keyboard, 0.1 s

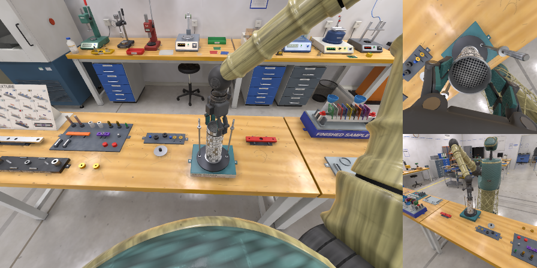R 66 498 524, 0 100 -1, 51 -1 -86, 79. Base. Head -15 46. Camera 781, 0 72 69, 100 0 0

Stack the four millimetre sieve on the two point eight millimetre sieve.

> f2 z14
